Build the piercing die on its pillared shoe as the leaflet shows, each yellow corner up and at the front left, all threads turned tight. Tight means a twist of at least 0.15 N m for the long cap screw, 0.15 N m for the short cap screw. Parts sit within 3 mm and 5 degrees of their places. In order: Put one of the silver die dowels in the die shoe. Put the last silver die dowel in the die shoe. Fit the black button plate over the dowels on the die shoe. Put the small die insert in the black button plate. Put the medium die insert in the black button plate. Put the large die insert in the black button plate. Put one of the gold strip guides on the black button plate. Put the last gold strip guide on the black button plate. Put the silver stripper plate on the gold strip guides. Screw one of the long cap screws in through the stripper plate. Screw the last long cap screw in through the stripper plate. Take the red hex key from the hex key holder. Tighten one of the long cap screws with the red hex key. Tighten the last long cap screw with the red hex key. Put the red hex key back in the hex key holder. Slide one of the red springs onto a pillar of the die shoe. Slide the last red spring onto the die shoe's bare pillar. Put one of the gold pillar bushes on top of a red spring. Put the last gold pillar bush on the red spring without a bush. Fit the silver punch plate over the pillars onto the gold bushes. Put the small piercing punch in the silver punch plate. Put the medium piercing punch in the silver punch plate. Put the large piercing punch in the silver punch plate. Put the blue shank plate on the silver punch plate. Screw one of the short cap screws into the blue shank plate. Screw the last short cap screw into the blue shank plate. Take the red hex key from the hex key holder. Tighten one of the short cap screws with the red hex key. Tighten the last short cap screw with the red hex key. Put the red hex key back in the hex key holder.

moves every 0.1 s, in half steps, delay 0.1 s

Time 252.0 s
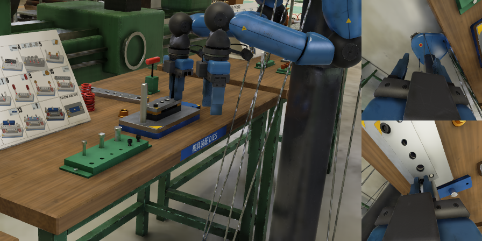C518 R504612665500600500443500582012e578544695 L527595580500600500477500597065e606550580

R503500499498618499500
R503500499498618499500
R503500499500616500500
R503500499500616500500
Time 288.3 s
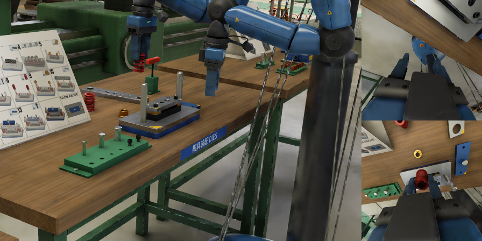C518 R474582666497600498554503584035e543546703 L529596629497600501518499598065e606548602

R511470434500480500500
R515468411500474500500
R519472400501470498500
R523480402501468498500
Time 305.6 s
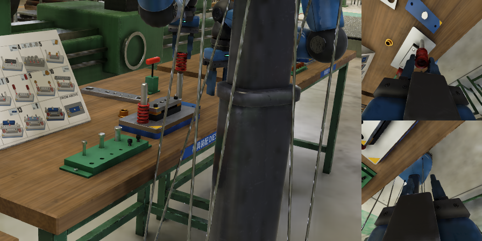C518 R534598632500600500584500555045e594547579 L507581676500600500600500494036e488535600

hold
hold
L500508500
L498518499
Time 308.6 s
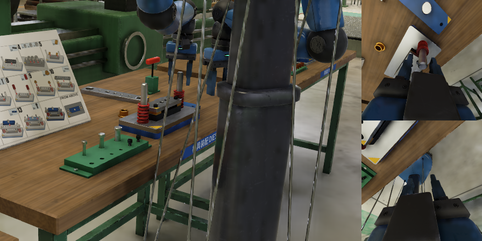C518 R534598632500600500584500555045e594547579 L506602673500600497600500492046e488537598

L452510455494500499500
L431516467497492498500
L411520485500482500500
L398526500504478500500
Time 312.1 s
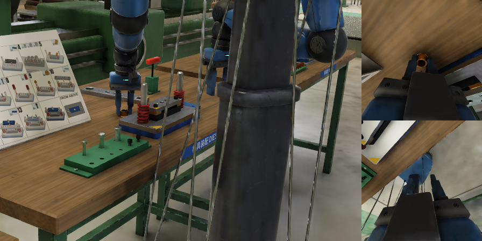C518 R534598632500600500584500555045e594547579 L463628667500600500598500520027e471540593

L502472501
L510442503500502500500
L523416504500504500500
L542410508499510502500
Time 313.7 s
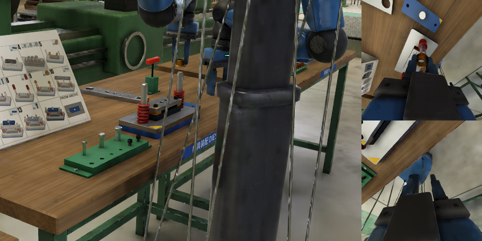C518 R534598632500600500584500555045e594547579 L506587677499600500598501481027e488536599

L503512499
hold
L500502500
hold
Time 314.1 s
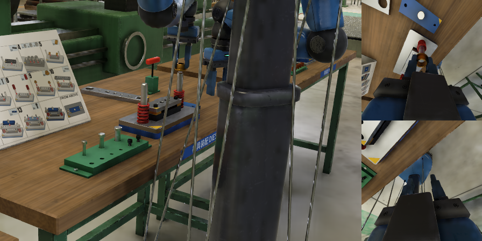C518 R534598632500600500584500555045e594547579 L506589677500600500598500481027e488536599

hold
hold
L500508500
L500520500
L500528500
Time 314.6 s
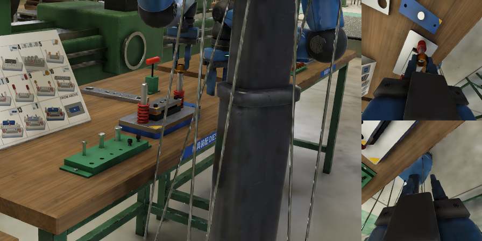C518 R534598632500600500584500555045e594547579 L506591677500600500598500481027e488536599

L500536500
L500550500
L500560500
L500550500
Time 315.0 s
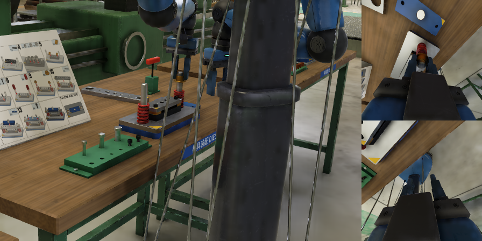C518 R534598632500600500584500555045e594547579 L506600677500600500598500481027e488535599

L500534500
L498516499
hold
hold
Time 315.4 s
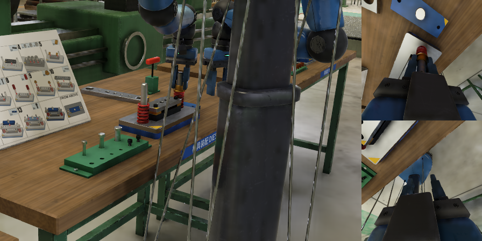C518 R534598632500600500584500555045e594547579 L506607677500600500598500481027e488535600

L500502500500500500510
hold
hold
hold
hold
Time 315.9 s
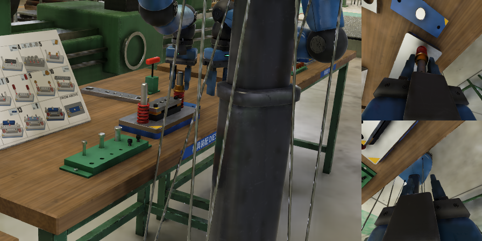C518 R534598632500600500584500555045e594547579 L506607677500600500598500481037e488535600

hold
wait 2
R512500512500504500500 L500476500
R524500526499510497500 L499452497
R540500542499518497500 L497440489
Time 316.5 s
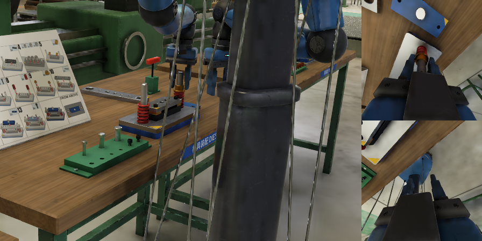C518 R535598633500600500584500554045e593547578 L506605677500600500598500481037e488535600

R555500556499524497500 L495438476497502501500
R569500568498530496500 L490440462497502498500
R575500577498532496500 L482446448
R578500581498534496500 L472456437499498497500
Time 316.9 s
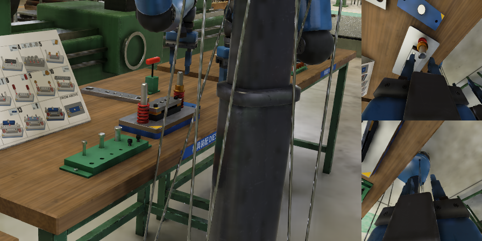C518 R545598642501600498591500541045e582549575 L506593673500600500598500480037e487539595

R581500580499534497500 L461466433500494496500
R582502581501534498500 L443484439502488497500
R582502578503534499500 L427500447501484498500
R576500572504530500500 L411508454497478501500
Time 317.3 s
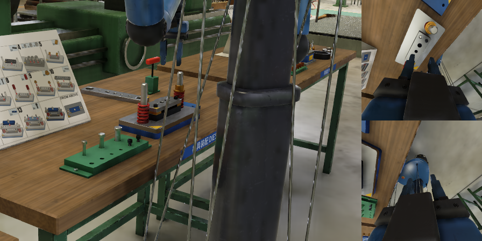C518 R564598662501600496599500513045e571552586 L497584658503600501599497485037e482546582

R566500565505526499500 L400512462496474502500
R551500551505522499500 L394514463496472502500
R537500536505516499500 L392514462496472502500
R523500520503510499500 L392516462498472503500
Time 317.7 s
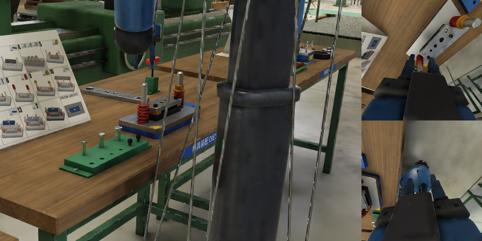C518 R579599676500600499600500493045e569553598 L475586649503600500600497503037e475550572

R510498511 L392518462501472503500
R504498505 L393520465502472504500
L395520469502472504500
L402518473502474504500
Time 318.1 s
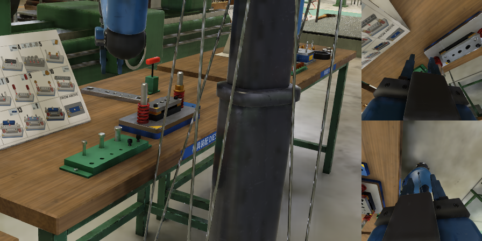C518 R582598679500600500599500489045e570553601 L452590641502600501597498524037e471551566

L415516475502478504500
L433512479502482504500
L453508486501486503500
L472506493
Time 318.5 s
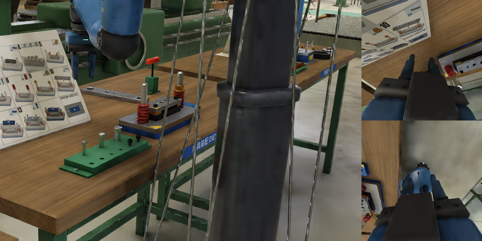C518 R582599679500600500599500489045e570553601 L433594636500600503591499541037e468551563

L486502496501496503500
L494500499
hold
hold
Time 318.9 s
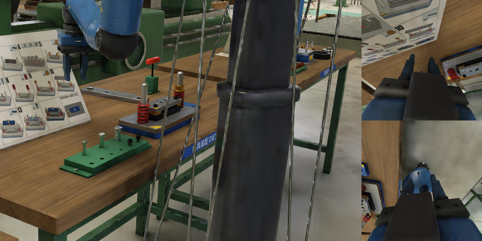C518 R582599679500600500599500489045e570553601 L429594634498600503590500545037e467551563

hold
B500499504
B499497510
B499495517
B499493525
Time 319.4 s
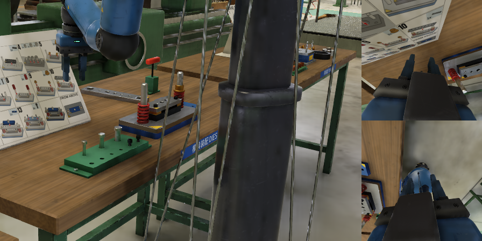C518 R580599680500600500600500491045e570553602 L428594632498600503589500546037e467551563

B499491532
B498490539
B498488545
B498486552
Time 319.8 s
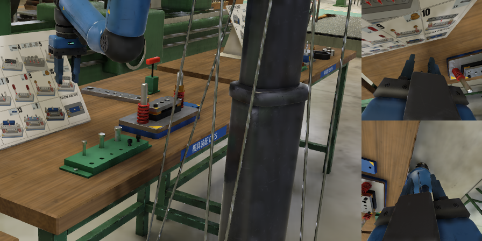C518 R571599686500600500600500501045e568553607 L425594623498600503583500555037e471551558

B498485557
B497484562
B497482567
B497480571
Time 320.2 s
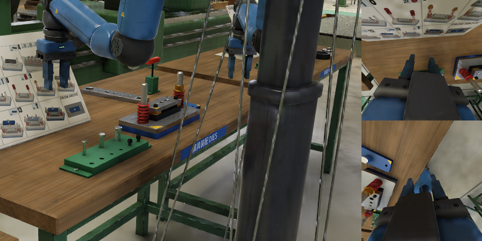C518 R556599693500600500599500517045e565553615 L421594607498600503574500568037e477551550

B497480574
B497479577
B497479580
B497478582
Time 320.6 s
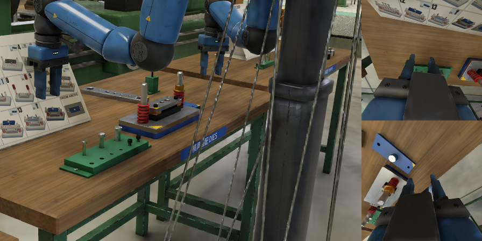C518 R529599699500600500591500541045e560553624 L421594581497600502554500584037e489551541

B498478582
B498478582
B497478582
B497478582
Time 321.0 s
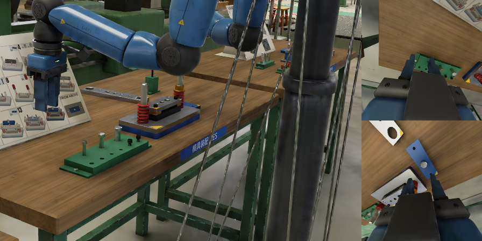C518 R502599697500600500578500563045e550553633 L427594557497600501531500595037e503551535

B497479579
B497480576
B497480574
B497481570
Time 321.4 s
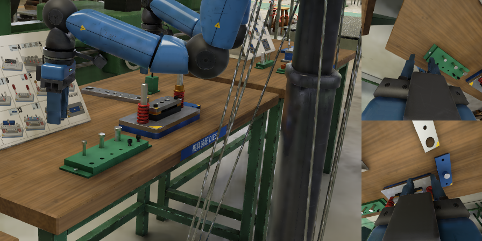C518 R478599690500600500560500580045e540553639 L439594535496600500507500600037e518551532

B497482566
B498483561
B498485556
B498487550
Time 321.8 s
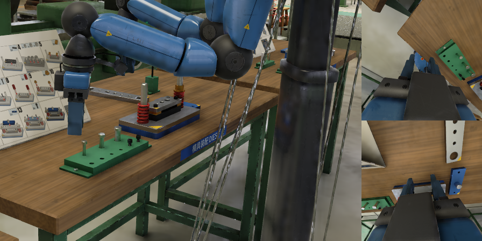C518 R460599680500600500543500590045e530553642 L452594521496600500487500599037e530551533

B498488544
B498490538
B498492531
B499494523
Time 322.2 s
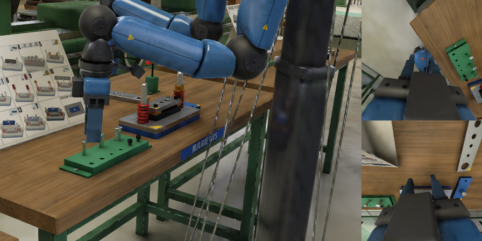C518 R449599671500600500531500595045e523553643 L462594512497600499474500597037e539551535

B499496516
B500498509
hold
hold
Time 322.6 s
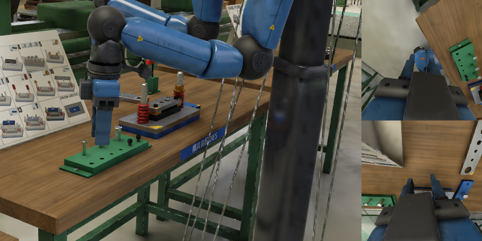C518 R446599668500600500527500596045e521553643 L466594510497600499470500595037e542551536

hold
hold
hold
R500508500e500510500 L500508500e500510500
